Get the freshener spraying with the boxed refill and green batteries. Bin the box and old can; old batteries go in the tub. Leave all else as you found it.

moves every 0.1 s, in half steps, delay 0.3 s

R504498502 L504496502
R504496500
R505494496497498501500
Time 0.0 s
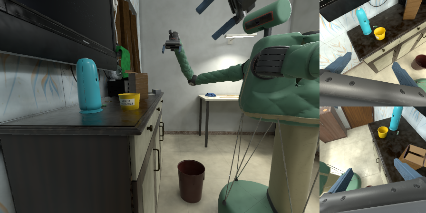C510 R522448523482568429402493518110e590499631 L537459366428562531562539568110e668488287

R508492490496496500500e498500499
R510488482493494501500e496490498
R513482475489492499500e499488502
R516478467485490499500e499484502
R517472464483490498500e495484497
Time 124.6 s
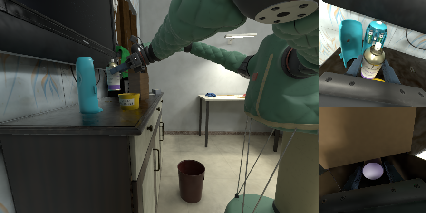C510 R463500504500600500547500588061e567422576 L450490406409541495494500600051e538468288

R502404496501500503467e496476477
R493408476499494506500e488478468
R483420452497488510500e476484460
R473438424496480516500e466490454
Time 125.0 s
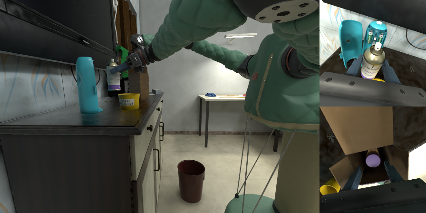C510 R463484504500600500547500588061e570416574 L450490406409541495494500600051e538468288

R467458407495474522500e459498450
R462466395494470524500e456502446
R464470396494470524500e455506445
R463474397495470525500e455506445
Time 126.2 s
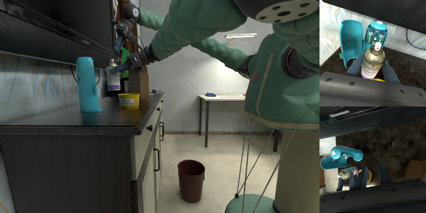C510 R441458447460590483490514599028e554408546 L450490405409541495494500600051e538468288

R466514408503480527500e459528430
R470518426502486522500e460530435
R474520443502490513500e463532443
R474524452501494507500e463538443
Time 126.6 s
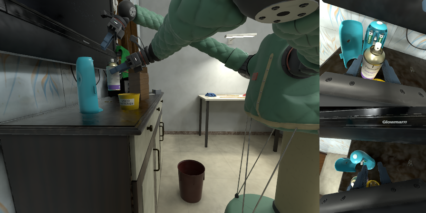C510 R433459426447582478470507595028e547410532 L450490405409541495494500600051e538468288

R475528459500498504500e463540443
R480526466e466540449
R485522473e471536457
R492510489
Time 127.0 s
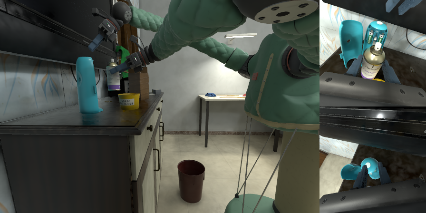C510 R425465409439575473460500592028e542413521 L450490405409541495494500600051e538468288

R501500498
hold
hold
hold
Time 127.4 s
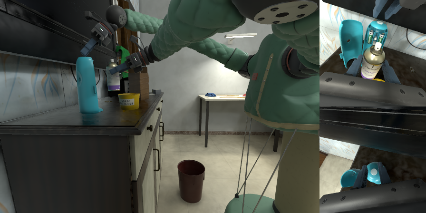C510 R421470403439574473460500591028e538417514 L450490405409541495494500600051e538468288

hold
hold
R503494504
hold
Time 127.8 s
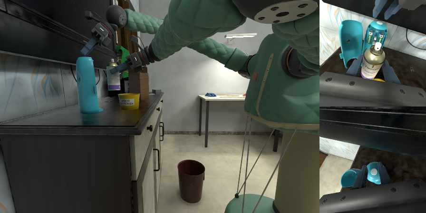C510 R421470403439574473460500592028e538417514 L450490405409541495494500600051e538468288

hold
hold
hold
R504500502
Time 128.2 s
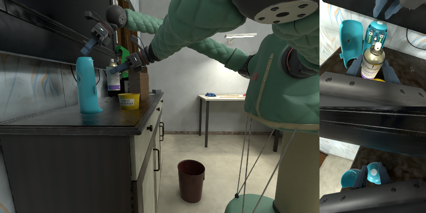C510 R421470403439574473460500592028e538417514 L450490405409541495494500600051e538468288

R506506501
R505510503
R505510503
R504510502
R504510502
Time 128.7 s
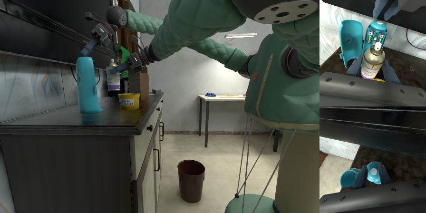C510 R421471403439574473460500592028e538417514 L450490405409541495494500600051e538468288

R504512502
R504516502
R502522501
R502524501
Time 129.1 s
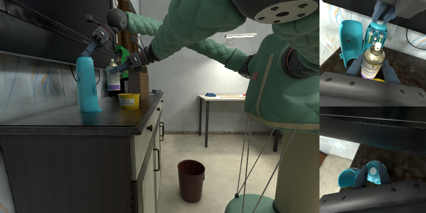C510 R421473403438574473460500592028e538418515 L450490405409541495494500600051e538468288

R502526501
R502528501
hold
hold
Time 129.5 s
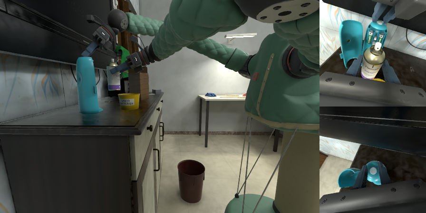C510 R422473403437573473460500592028e538418515 L450490405409541495494500600051e538468288

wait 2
L486496501
L469500499
L455510498500502500500
L449524497
L465546497
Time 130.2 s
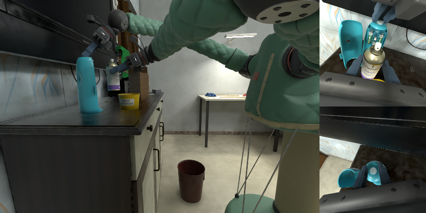C510 R422473403437572472460500592028e537419515 L450490405409541495494500600051e538468289

L487566499e493534505
Re483530486 L494564503e493530508
L489548503499500502500
L477530501
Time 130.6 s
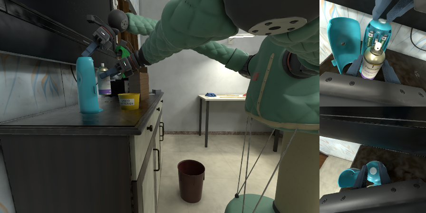C510 R421473403437572472460500592028e537419515 L439496404409541496495500600051e536472290

L466506500
L468500501
L472498501
L479496500
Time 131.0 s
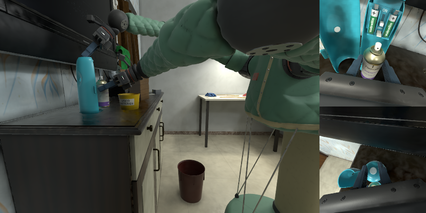C510 R421473403437572472460500592028e537419515 L436508404409540495495500600051e535477291

L479496500
L481494501
L483496502
L481496501
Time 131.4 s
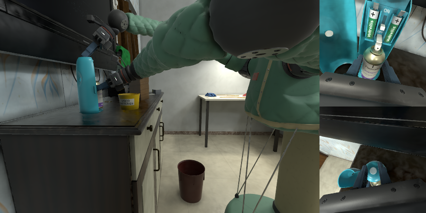C510 R422473403437572472460500592028e537419515 L430508404409540495495500600051e534477293

L483494502
L490496501
L499500502
L502504501
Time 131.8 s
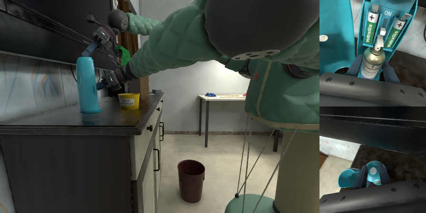C510 R422473403437572472460500592028e537419515 L424508404409541496495500600051e533477295

L502504501
hold
hold
hold
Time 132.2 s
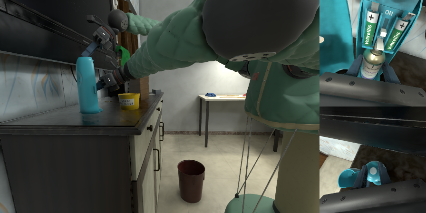C510 R422473403437572472460500592028e537419515 L423509404409541496495500600051e533478295

hold
L501504503
L502504501
L500502500
L499502502
hold
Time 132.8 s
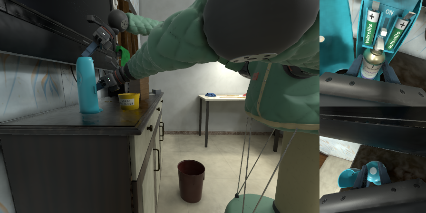C510 R422473403437572472460500592028e537419515 L423509404408540496495500600051e533478295

L498504504
L500502504
L503502504
L502502501
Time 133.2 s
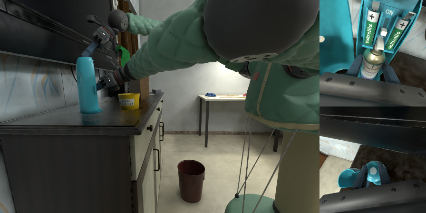C510 R422473403437572472460500592028e537419515 L423509404408540496495500600051e533478295

hold
L504502500
L503502499
L501502498
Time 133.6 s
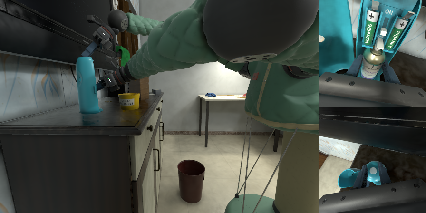C510 R422473403437572472460500592028e537419515 L423509404408540495495500600051e532478295

L500502500
hold
L501502503
L501504503498500499500
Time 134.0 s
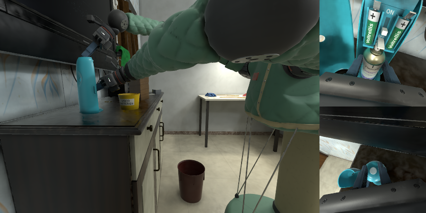C510 R422473403437572472460500592028e537419515 L423509404408540496495499600051e533479295

hold
L497502501
L496502500499502497500
L496504500
L495504502
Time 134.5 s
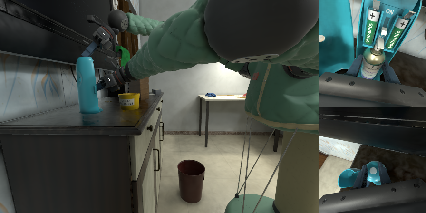C510 R422473403437572472460500592028e537419515 L423509404408539496495500600051e533479295

hold
L495504504
hold
L497504505
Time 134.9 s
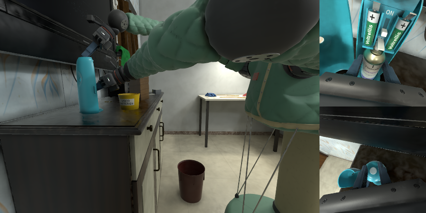C510 R422473403437572472460500592028e537419515 L423509404409540497496500600051e533478295

L502502505
hold
L505502507
L508502507
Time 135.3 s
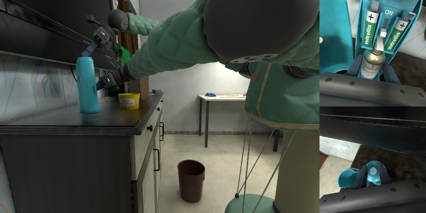C510 R422473403437572472460500592028e537419515 L422509404408540496496500600051e533479295

L509502505
L510502503
L510502503
L508502502
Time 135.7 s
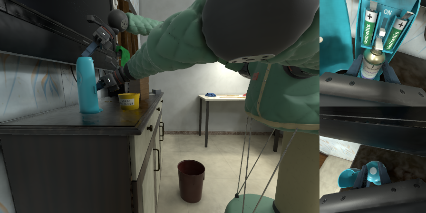C510 R422473403437572472460500592028e537419515 L423509404408539496496500600051e532478296

hold
L503502499
hold
L502502501498498499500
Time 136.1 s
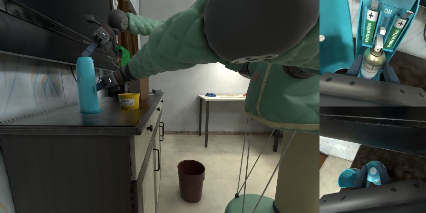C510 R422473403437572472460500592028e537419515 L424509404408540496496500600051e533479295

L502504501498496499500
hold
hold
L501504498
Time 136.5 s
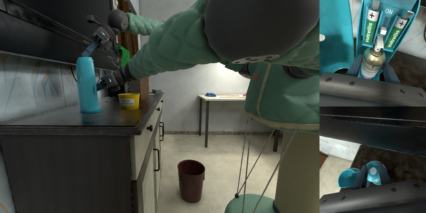C510 R422473403437572472460500592028e537419515 L424509404408540496495500600051e533479295

L497504496
L497502494
L497504494
L498502499
L501502503
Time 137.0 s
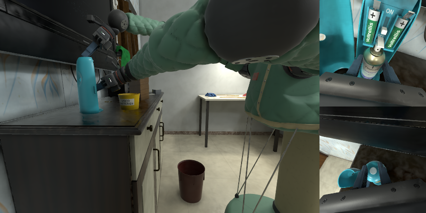C510 R422473403437572472460500592028e537419515 L424509404408540496495499600051e533479295

L501504503497502501500
hold
L499502502498502499500
L501502503
